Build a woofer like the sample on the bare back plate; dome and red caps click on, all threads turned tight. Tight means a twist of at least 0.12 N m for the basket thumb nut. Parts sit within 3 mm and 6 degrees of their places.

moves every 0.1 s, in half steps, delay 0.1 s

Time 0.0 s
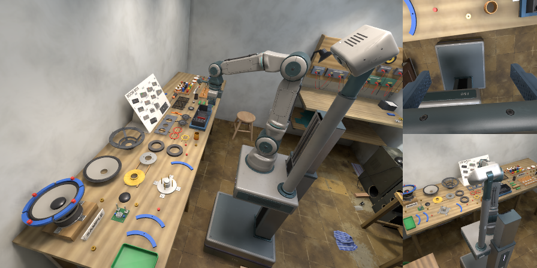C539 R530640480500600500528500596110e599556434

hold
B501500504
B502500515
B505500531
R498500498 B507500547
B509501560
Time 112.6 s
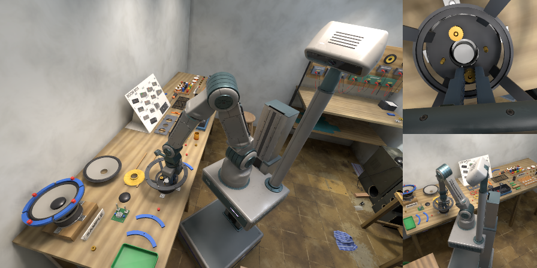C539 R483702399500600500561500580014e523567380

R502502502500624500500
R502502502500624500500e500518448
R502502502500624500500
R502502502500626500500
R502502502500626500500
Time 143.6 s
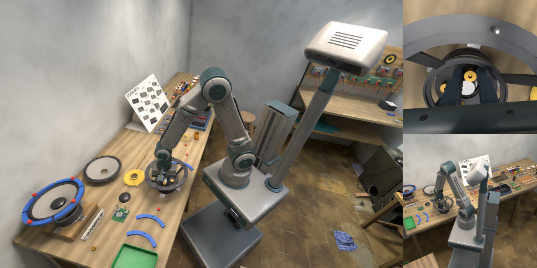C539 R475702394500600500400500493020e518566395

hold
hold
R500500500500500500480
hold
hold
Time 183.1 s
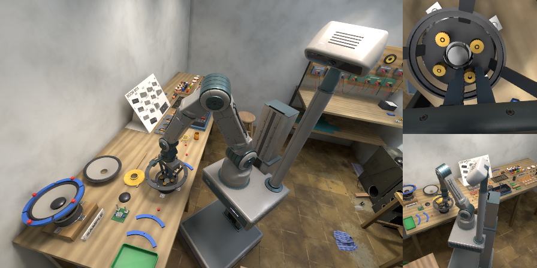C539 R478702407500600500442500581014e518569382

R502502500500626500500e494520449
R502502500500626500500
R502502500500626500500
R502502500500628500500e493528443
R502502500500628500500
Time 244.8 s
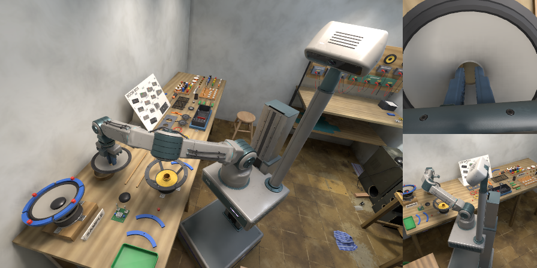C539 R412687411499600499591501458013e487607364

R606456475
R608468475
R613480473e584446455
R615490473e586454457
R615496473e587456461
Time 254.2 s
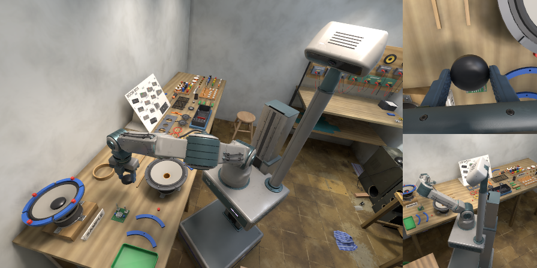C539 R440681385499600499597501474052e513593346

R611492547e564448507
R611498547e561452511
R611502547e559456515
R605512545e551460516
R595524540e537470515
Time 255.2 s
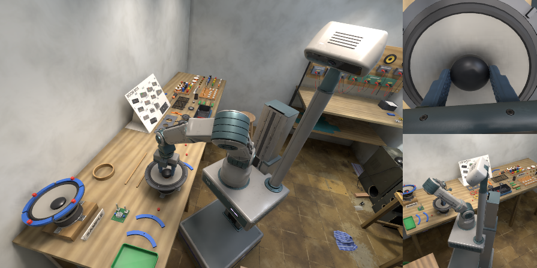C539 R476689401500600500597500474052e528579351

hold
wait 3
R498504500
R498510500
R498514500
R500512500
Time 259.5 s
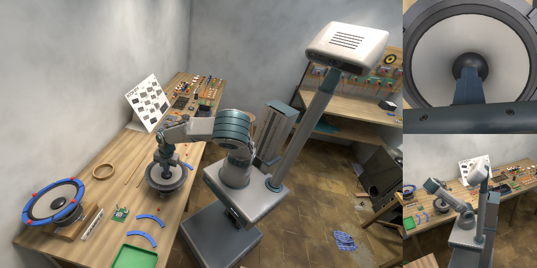C539 R476688401499600500597501474000e527579351

R498492502
R491464507500494498532
R476448524500464500500
R463452541500430500500
R445470556500408500500e462474571
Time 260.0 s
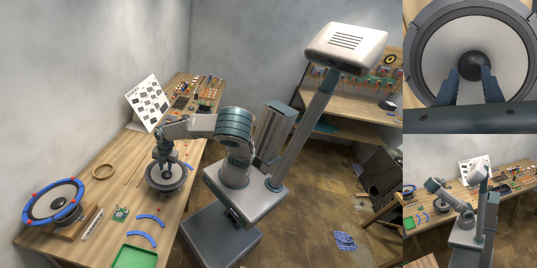C539 R473682404500600500599500490032e528574358

R439484563500400500500e448486572
R439494561500398500500
R441498559500398500500
R441500559500396500500
R441500559500396500500
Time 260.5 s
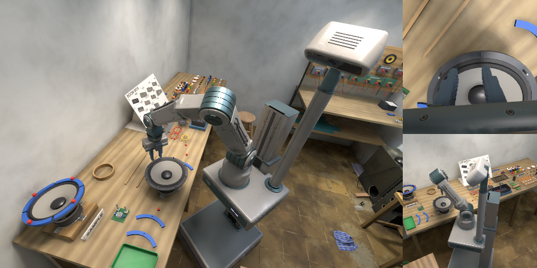C539 R458679419500600500572500569032e515572376

R439500561500396502500e449514560
R439500563500398502500
R441502563500396500500
R441500561500396500500
R439502561500396502500
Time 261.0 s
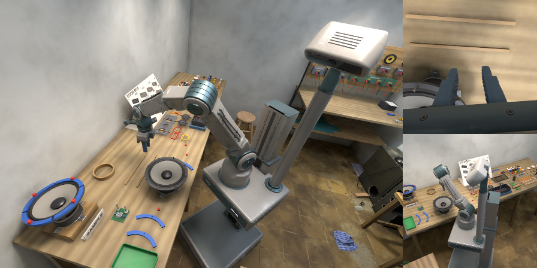C539 R443679434501600500490500600032e503577391

R439500561500398502500e459528561
R441502563500398500500e459532561
R439500561500398502500e461534563
R441500559500400502500
R445500556500406502500
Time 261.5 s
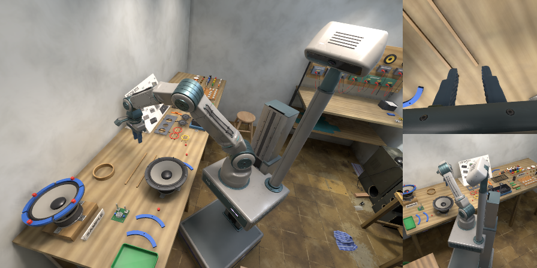C539 R428679450500600499416501555032e493585407

R454500546500422502500
R465500537500440502500
R482500521500466500500
hold
hold
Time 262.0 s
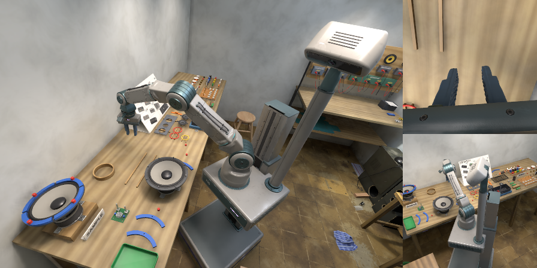C539 R419679459501600499400501505032e489590417

hold
hold
hold
hold
B496500504
B490500511
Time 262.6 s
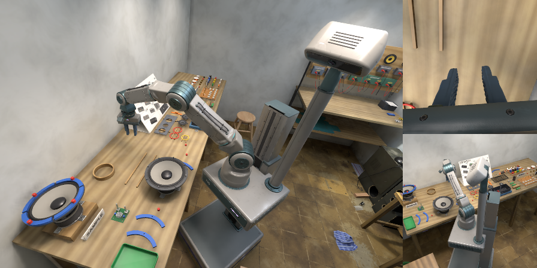C539 R419679459500600499400500506032e489590416

B482500520
R500498500 B474499529
B467499536
R500500498 B460498544
B453498549
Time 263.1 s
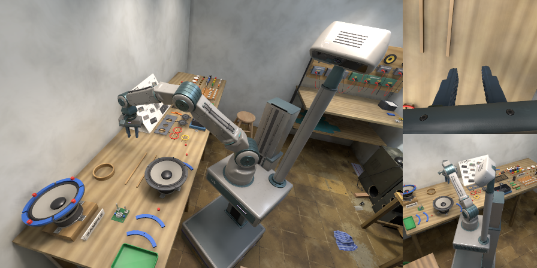C539 R424679452501600500400501497032e500590416

B447497557
R502498500500498502500 B442497562
B437496568
B433496572
R500500500 B429495577
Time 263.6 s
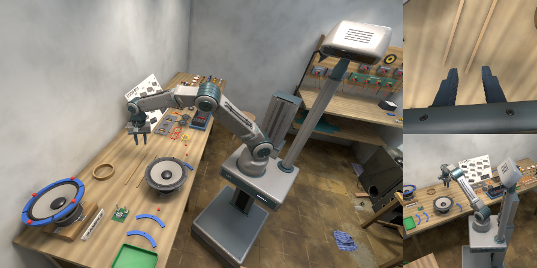C539 R441679438500600500403500475032e523590420

B426495580
B424494583
B423494583
R500500500 B422494584
B422494583
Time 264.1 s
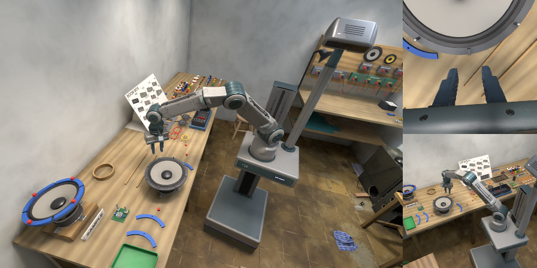C539 R466679425500600499414500448032e551590431

B423494583
B425494581
B428494577
B431494574
B435495569
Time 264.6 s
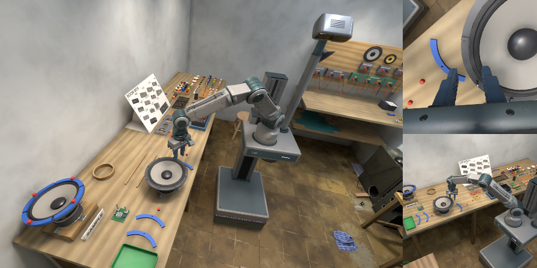C539 R494679421500600499433500426032e574590450

R498500500 B440495563
B445496556
B451497551
R500500500 B457497543
B464498537
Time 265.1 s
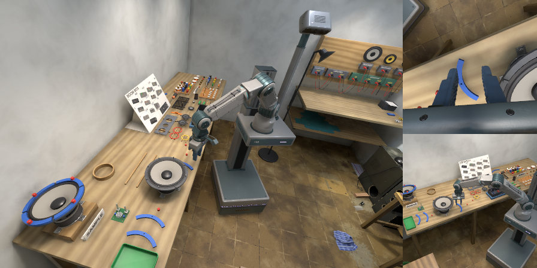C539 R515679423500600499450500413032e586590467

B471498529
R498500500 B479498519
B486499512
R498502502500502500500
B497499496
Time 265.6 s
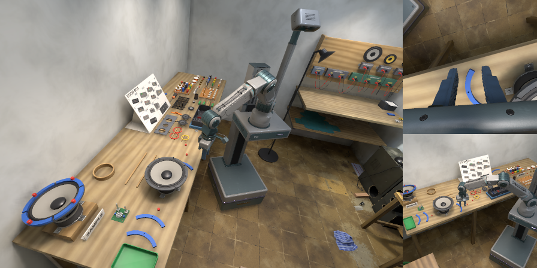C539 R523679425500600500458500409032e589590475

B494499487
B488499477
B482499462
R498498504 B476500448
R498500502 B471501435
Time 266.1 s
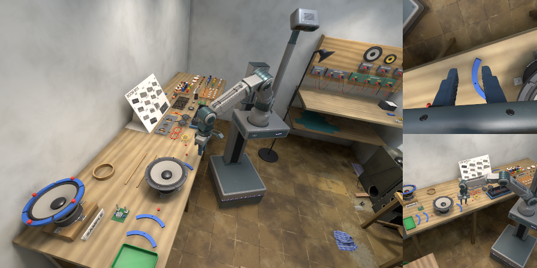C539 R515679437500600500452500412032e583590484

R498498504 B467502424
B464502415
R498500502 B461503410
B459504406
B457505402
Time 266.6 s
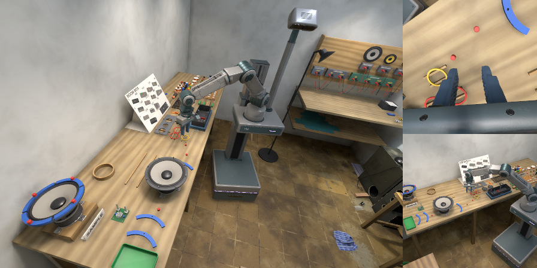C539 R488679483500600500433500426032e564590515

B456505403
B456505405
B457505408
B459505412
B461505419
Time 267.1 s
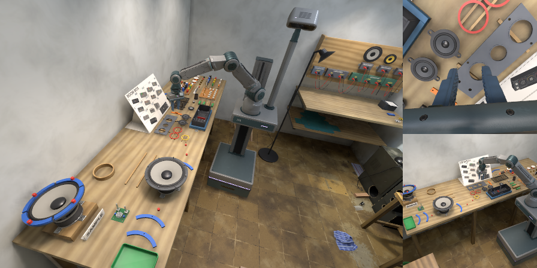C539 R471679551500600499413500451032e553590557

B463505427
B467504436
R500500498 B472503446
R500500496 B477503457
R500500494 B482503467
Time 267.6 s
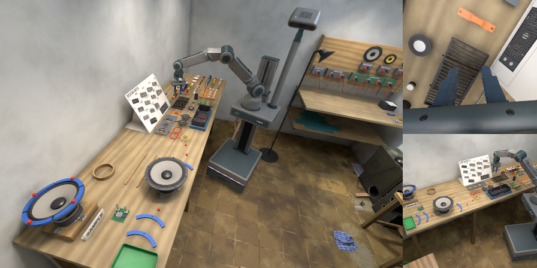C539 R473679604500600499404500473032e554590588

B487502477
B493502489
R498500494 B501502493
B513502483
R498500498 B528501464
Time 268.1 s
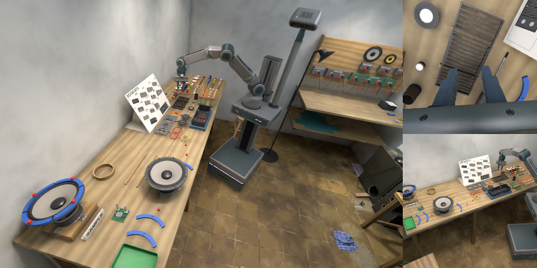C539 R476678615500600499402499478032e555590593

R498502502 B541500440
B551498422
R500502504 B556496415
B558496414
R500500502 B555496420
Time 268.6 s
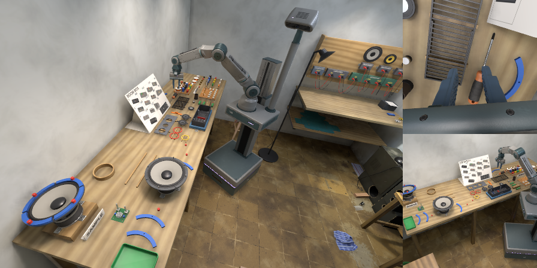C539 R464679629500600500400500497032e535590593

B548496432
B537497445
R502498500 B522498465
R502498498
R500498496
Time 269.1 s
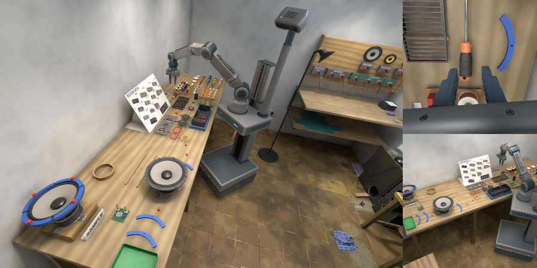C539 R457679646500600500401500515032e523590597

hold
hold
hold
R502500500
hold
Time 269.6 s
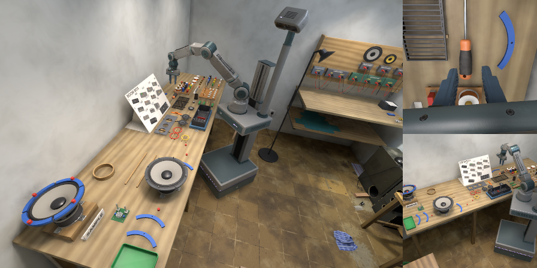C539 R457679646500600500401500515032e523590597

hold
hold
hold
R474516504500500500496 B500500500
R443536507500502500500
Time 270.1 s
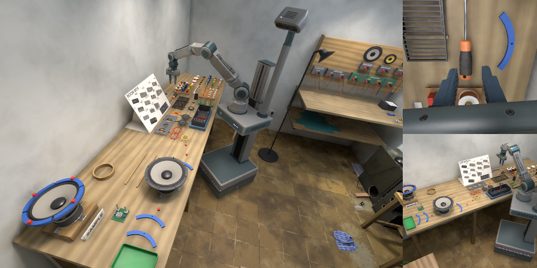C539 R456679646499600500401499515028e522591597

R417556511
R409564513500504500500
R419574511
R433580509500502500500
R457574507
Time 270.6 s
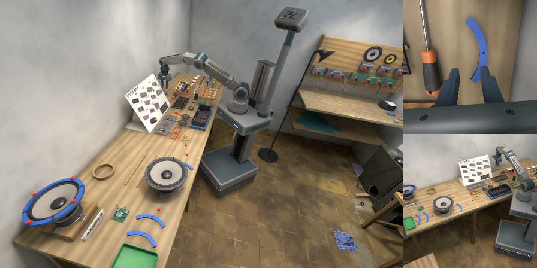C539 R436696648500600500401501517028e509617605

R475558506
R490532501
hold
R500500500
hold
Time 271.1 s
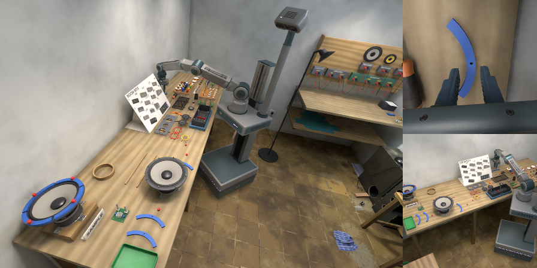C539 R432704649500600500401500517028e507626607

hold
R498524500
R498546500
R498556500
R498540500
R500522500
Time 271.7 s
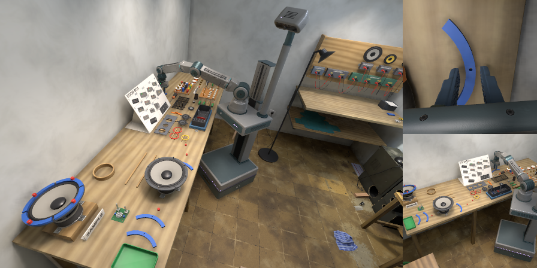C539 R432712649500600500401500517028e506631608

hold
hold
R500500500502500500472
hold
hold
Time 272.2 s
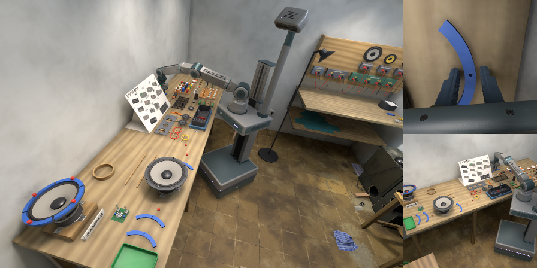C539 R432714649500600500401500517015e506631608

hold
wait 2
R500470500
R500438500
R500406500
R502398500
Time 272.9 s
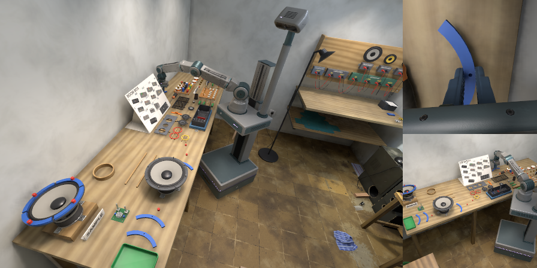C539 R432704649500600501401500517014e507626607

R500390500
R500388500
R500386500
R506390498
R523400490e519442484
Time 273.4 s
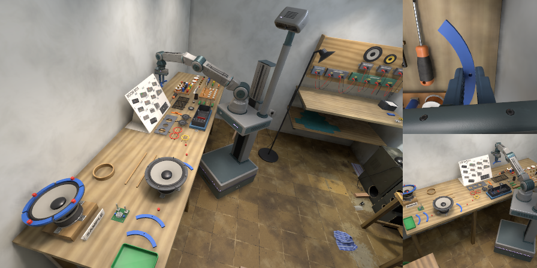C539 R432676649500600501401500517014e510617608

R544416479e531408460
R567448469500502500500e545384441
R583482465500508500500
R585504463500536498500
R577508466498572498500
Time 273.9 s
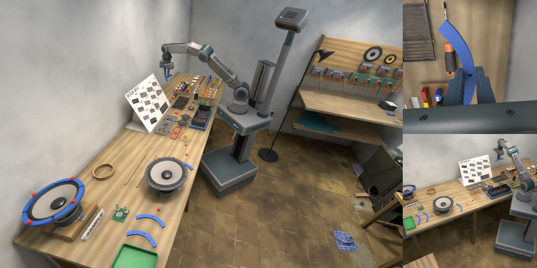C539 R448665642499600501404499526014e522591595

R571508470498592498500
R569506471498594500500
R560504475500578500500
R548502480500562498500e521476462
R527502488500538498500
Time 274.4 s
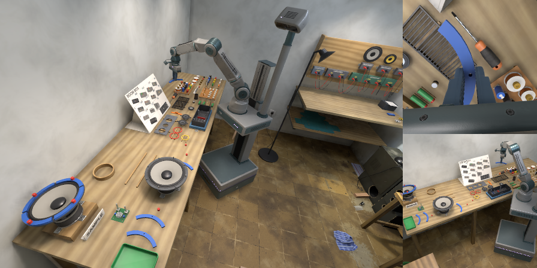C539 R464666636499600500444500583014e530580584

R510502495
hold
hold
hold
B500500502
B499500508
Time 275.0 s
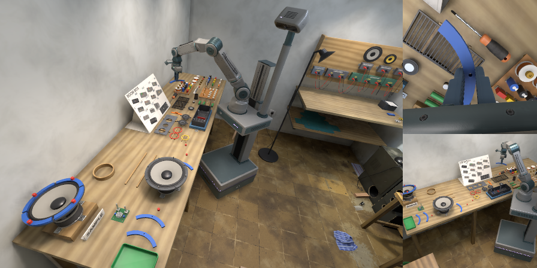C539 R466667635500600500450500587014e531580583

B497500520
R500498498 B495500534
R500498496 B493500546
B492500556
R500500498 B491499564
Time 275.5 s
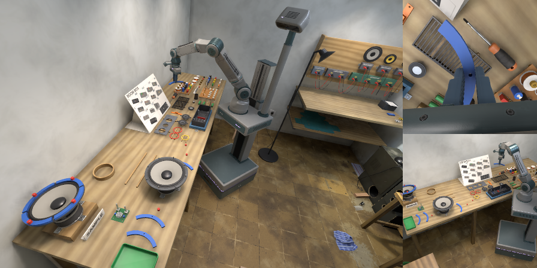C539 R463666622500600500442500581014e534580575

B490499572
R500500498 B488499578
B488499582
B487499585
B488499586
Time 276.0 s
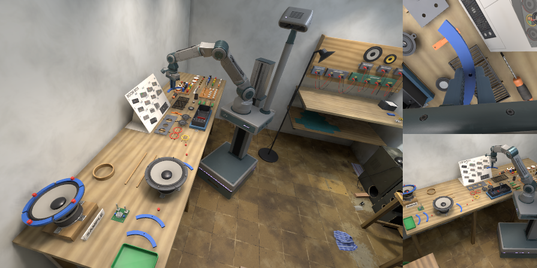C539 R463666586500600500423500563014e544580559

B488499585
B488499581
B489499575
B490499568
B491499560
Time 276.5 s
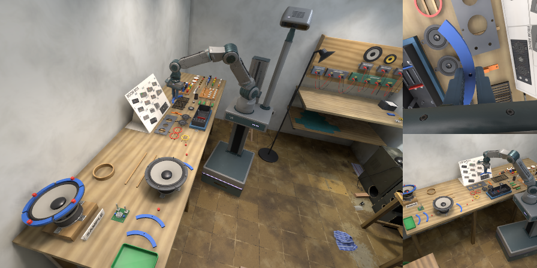C539 R473666550500600500408500539014e558580546

B492499551
B494500540
R498500502 B496500528
B498500516
R498500504 B501500506
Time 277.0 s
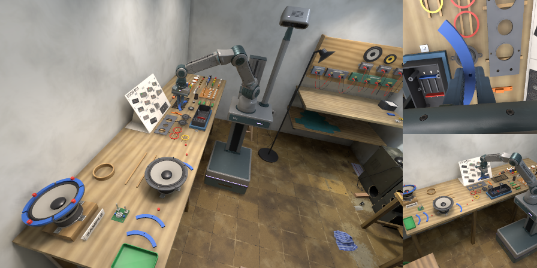C539 R482667532500600500403500525014e565580542

B507500501
R500500500 B515500500
B524500500
B533500501
B541500501
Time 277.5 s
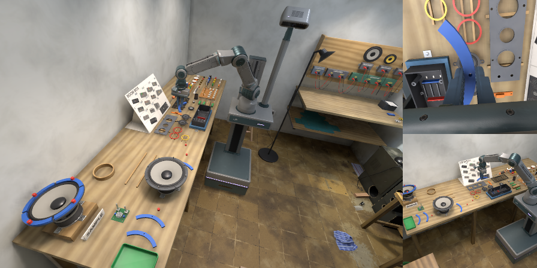C539 R481666525500600500403500525014e563580534

B548500501
B554500501
B560500501
B566500501
B570500501
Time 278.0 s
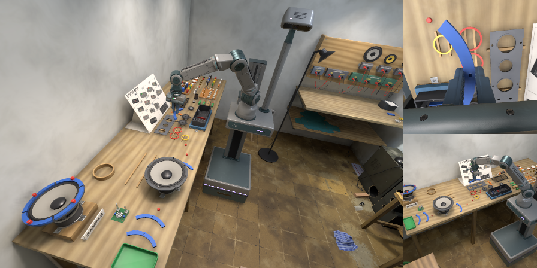C539 R475666500500600500403500525014e557580506

B573500500
B575500500
B577500500
B577500500
B576500500
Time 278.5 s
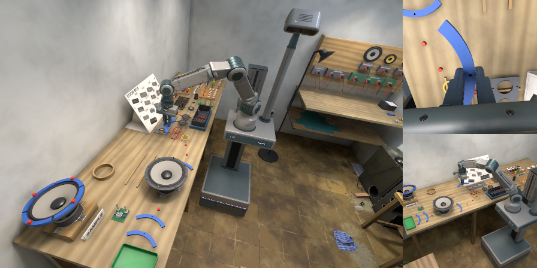C539 R466667463500600500403500524014e548580470

B574500500
B571500500
B567500500
B562500500
B557500500
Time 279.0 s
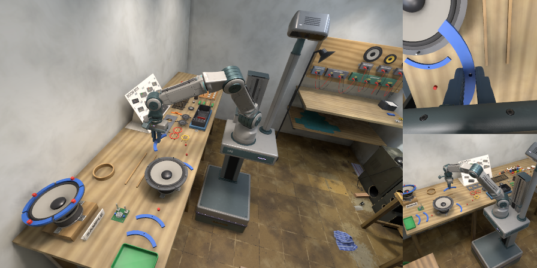C539 R457667428500600500403500524014e540580435

B550500500
B543500500
B535500500
B527500500
B519500500
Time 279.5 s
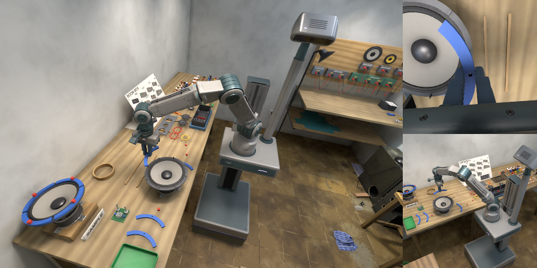C539 R452667406500600500403500524014e535580415

B510500500
hold
hold
hold
hold
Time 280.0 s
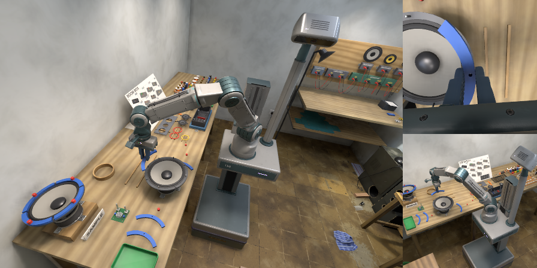C539 R451666403500600500403500524014e534580413

R498504502 B500500500
R483518509500498500500
R471538514
R471550514500498500500
R483548511
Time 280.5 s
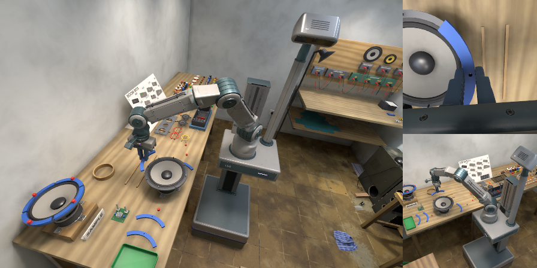C539 R448672404500600500403500523014e529584412

R494528504
R498512500500500500500
hold
hold
hold
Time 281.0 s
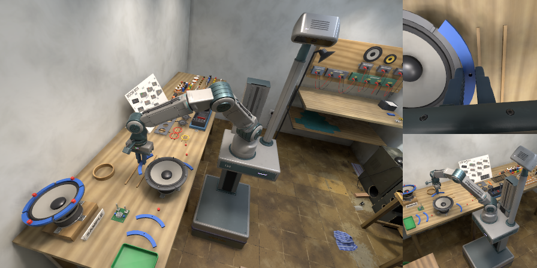C539 R446677405500600500403500523014e527585412

R518508505
R533518509500502500500
R537520509
R525518508500502500500
R512512505
hold
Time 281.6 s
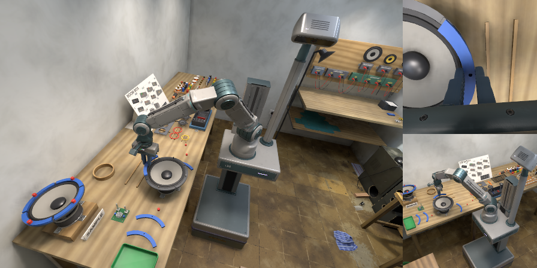C539 R452681407500600500403500524014e531583412

hold
R500500498
R500504498
R500508498
R500510500
R500510500
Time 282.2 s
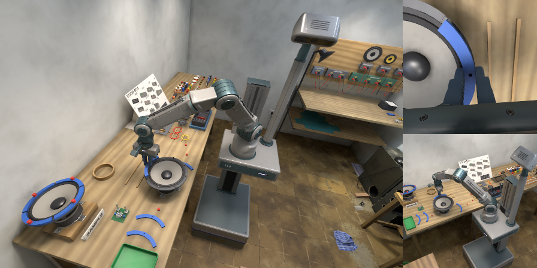C539 R453682406500600500403500524014e530583412

R500512500
R500512500
R500512500
R500510500
hold
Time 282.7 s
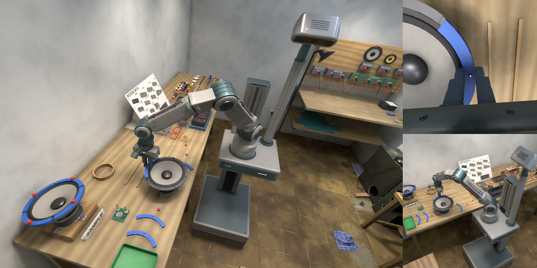C539 R452685407500600500403500524014e529584412

hold
R500500500
R500498500
R500500500
R502502500
R502504500
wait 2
R500502500500502500510
R500502500500502500506
